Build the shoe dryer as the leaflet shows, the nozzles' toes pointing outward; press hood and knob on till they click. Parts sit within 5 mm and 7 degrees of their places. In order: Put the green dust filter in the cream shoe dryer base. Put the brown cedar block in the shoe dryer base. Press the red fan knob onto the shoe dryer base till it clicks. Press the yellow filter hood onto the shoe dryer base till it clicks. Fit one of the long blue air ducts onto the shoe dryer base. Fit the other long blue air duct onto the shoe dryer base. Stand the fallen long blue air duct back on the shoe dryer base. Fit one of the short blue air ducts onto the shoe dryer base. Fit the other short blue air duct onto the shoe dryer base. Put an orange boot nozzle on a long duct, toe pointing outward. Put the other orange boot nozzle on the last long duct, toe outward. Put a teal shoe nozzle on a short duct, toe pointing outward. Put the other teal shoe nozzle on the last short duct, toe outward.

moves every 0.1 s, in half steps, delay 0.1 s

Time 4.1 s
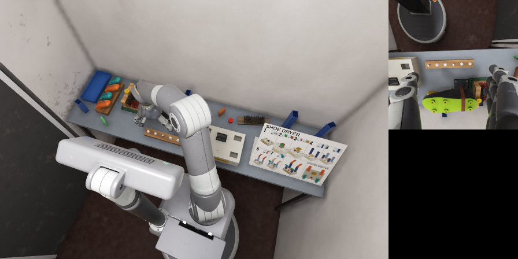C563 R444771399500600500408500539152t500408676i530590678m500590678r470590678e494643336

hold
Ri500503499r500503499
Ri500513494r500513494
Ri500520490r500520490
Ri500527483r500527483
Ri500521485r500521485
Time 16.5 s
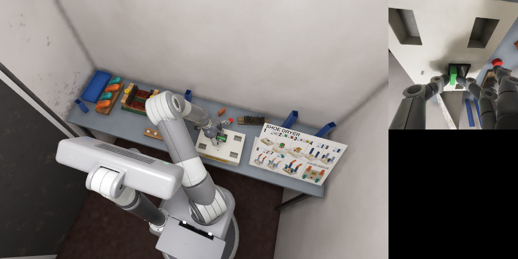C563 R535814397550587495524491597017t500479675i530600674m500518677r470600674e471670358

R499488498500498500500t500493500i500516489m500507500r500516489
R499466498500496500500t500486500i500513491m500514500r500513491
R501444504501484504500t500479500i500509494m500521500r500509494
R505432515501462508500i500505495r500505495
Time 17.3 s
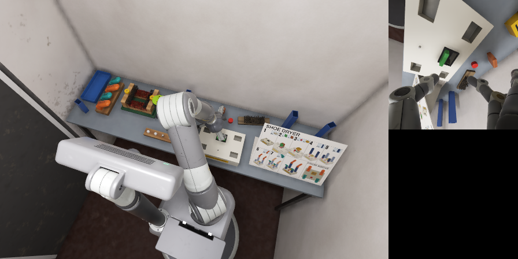C563 R536797404539591516479492598065t500455675i530625657m500543678r470625657e484652346

R506490536497448509500e572482495
R506494536497452509500e580486499
R507496534494456508500e583492502
R507498534494458508500e583496502
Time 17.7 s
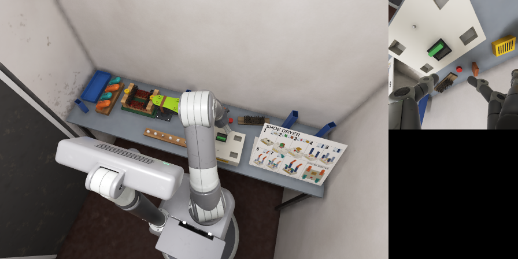C563 R537795412524594525443493582066t500454675i530625657m500544678r470625657e500647344

R507498534494458508500e583500502
R506498536494456506500e583506504
R506498536492452507500e580512505
R507498540492448507500e580518507
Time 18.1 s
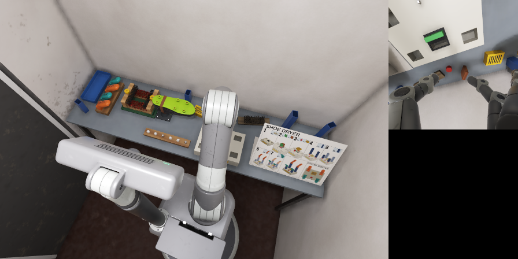C563 R538795419512596526419494559066t500454675i530625657m500544678r470625657e517648345

R506500544490444508500e586528512
R506500551487438506500
R507500554487434504500
R506500557486432502500
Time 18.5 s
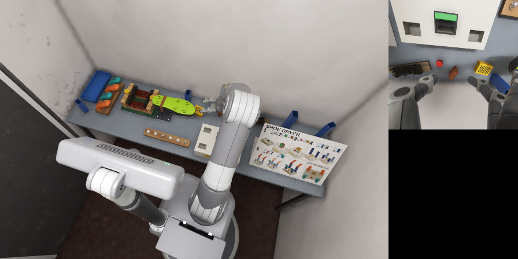C563 R539794429498598519402495518066t500454675i530625657m500544678r470625657e534653347

R506504555487430498500
R506512555486430496500
R504524556488430496500
R503544554489434493500
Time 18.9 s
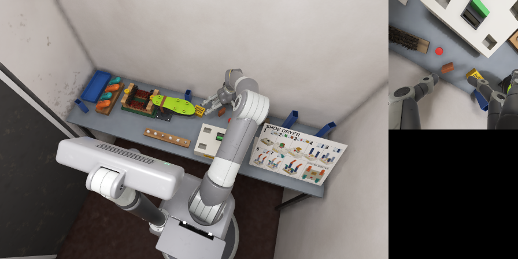C563 R541796441493600505406495465066t500454675i530625657m500544678r470625657e544666356

R502572546491444492500
R501588535494456494500
R500580519499476496500
R502558506501492497500
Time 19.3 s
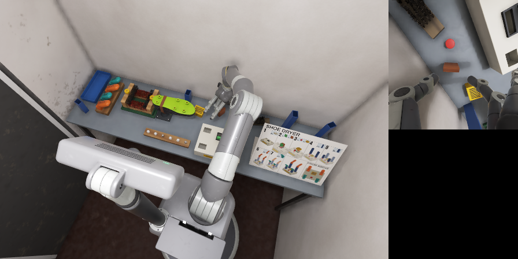C563 R541811450496600496427495432066t500454675i530625657m500544678r470625657e545685369

R500528500
hold
hold
hold
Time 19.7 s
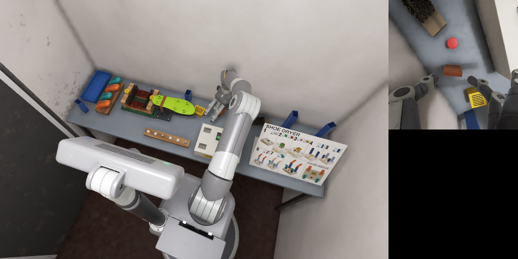C563 R541817451497600497428496431066t500454675i530625657m500544678r470625657e545691372

hold
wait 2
R501514497500504500500
R503528497500508500500
R501532497500506500500
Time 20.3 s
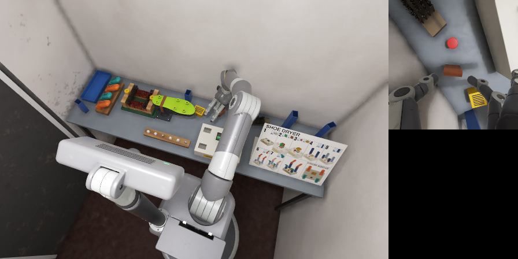C563 R541818450497600497427496432066t500454675i530625657m500544678r470625657e545691372

R500528500500504500500
R499518498
R502506499
hold
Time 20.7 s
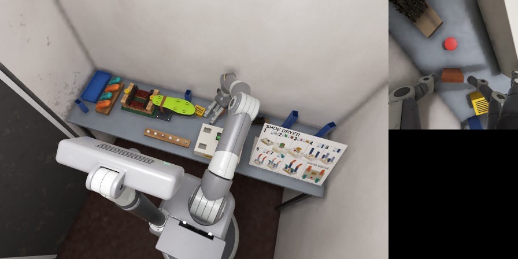C563 R541824450497600497424495435066t500454675i530625657m500544678r470625657e545695374

hold
Rt500504500m500496500
Rt500512500m500488500
hold
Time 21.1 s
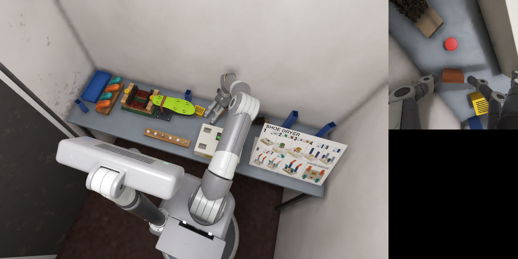C563 R542824450497600497424496435062t500456675i530625657m500542678r470625657e545695374

Rt500503500m500498500
Rt500508498i500497503m500488497r500497503
Rt500519495i500494505m500470490r500494505
Rt500530490i500493506m500456481r500493506
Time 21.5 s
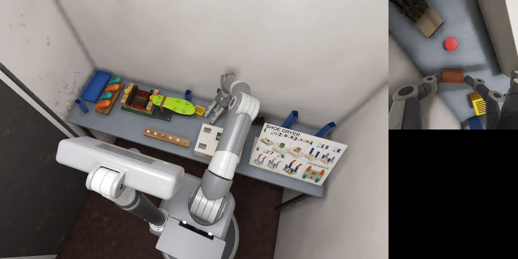C563 R542824450497600497424496435047t500463675i530624658m500534677r470623658e545695374

Ri500492506m500457482r500492506
R500496500t500531489i500492506m500456481r500492506
R499476498500502500500i500492506r500492506
R499452490500510500500i500492505r500492505
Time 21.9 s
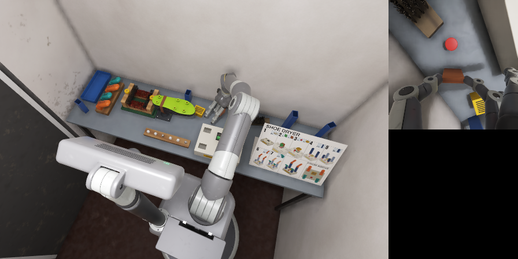C563 R542823450497600497424496435045t500465675i530614665m500533677r470614666e545694374

R499430465500526500500i500492505r500492505
R496420438500542500500i500492505r500492505
R495428413500554500500i500492505r500492505
R495446396498562501500i500492504r500492504
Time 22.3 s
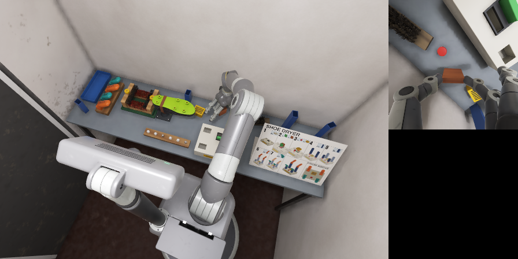C563 R541808441497600499411496455045t500465675i530604672m500533677r470604672e545680366

R493460389498564501500
R494470386498564501500i500496502r500496502
R494482386498564501500i500497501r500497501
R495494394498560501500
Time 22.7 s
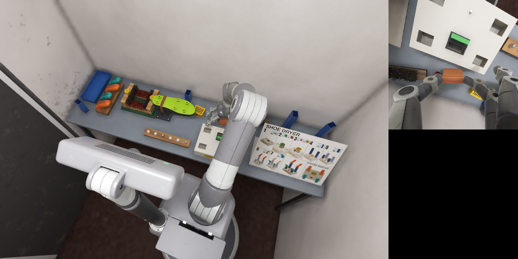C563 R540800416497600501400497503045t500465675i530597675m500533677r470597675e541659351

R495514428496542501500
R496528463496522501500
R498524486
hold
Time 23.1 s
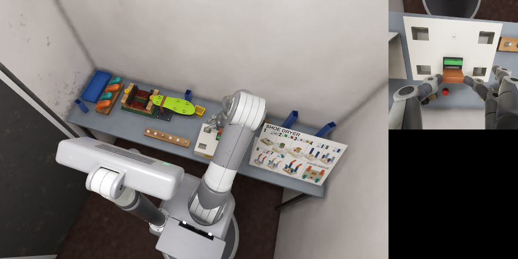C563 R539803402496600501405496530045t500465675i530595676m500533677r470595676e537653345

hold
hold
R501500502
hold
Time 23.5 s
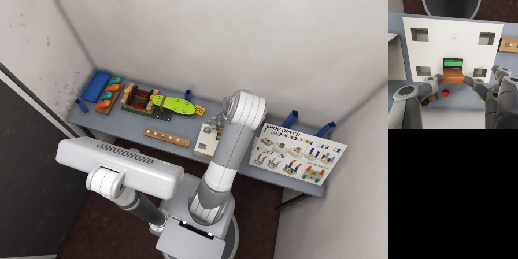C563 R539803402496600501405496529045t500465675i530595676m500533677r470595676e537653345

hold
R501504502
R501506502
R501506502
R500506500
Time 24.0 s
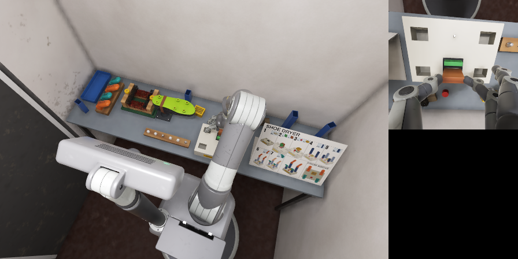C563 R539804403496600500404496529045t500465675i530595676m500533677r470595676e538654346

R500508500
R500510500
R500514500
R500518500
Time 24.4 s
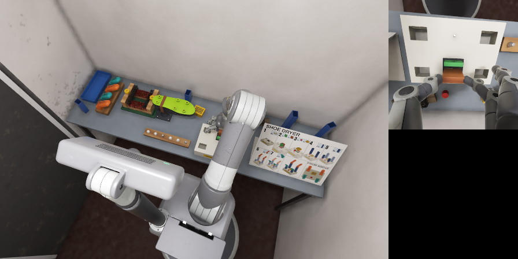C563 R539806403496600500404496529045t500465675i530595676m500533677r470595676e538655347

R500522500
R500524500
R500524500
R502520499
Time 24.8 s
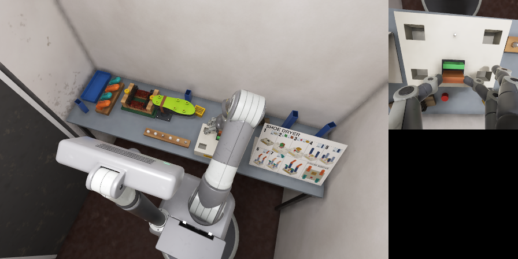C563 R539811403496600500404496529045t500465675i530595676m500533677r470595676e539658350

R502514499
R500508500
hold
hold
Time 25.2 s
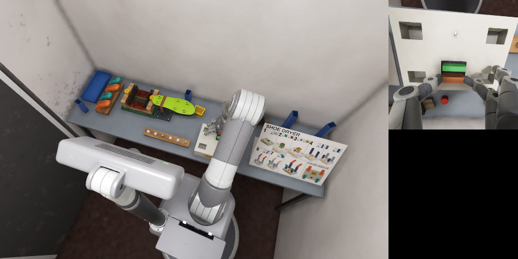C563 R539814403496600500404496529045t500465675i530595676m500533677r470595676e539660352

hold
Rt500516496m500476493
R500498500t500501500m500499500
Rt500498500m500501500
Rt500497500m500502500
Rt500496500m500502500
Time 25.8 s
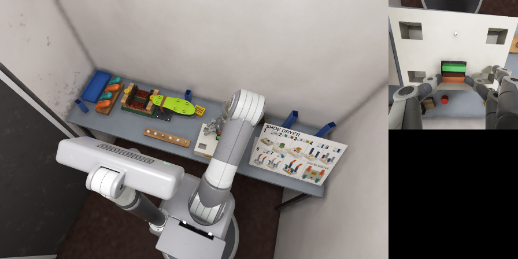C563 R539814403496600501404496529049t500463675i530595676m500536678r470595676e539660352

Rt500494500i500508496m500505500r500509496
Ri500519490m500506500r500519490
Ri500520488m500504500r500520488
Ri500518488r500516489
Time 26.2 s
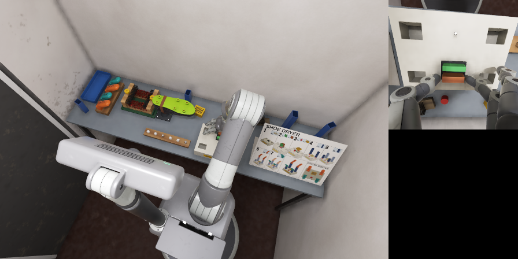C563 R539814403496600501404496529059t500458675i530608670m500540678r470608670e539660352

Ri500512491r500512491
R500488500i500508493r500508493
R501464502r500505496
R511456520504512501500i500502498r500502498
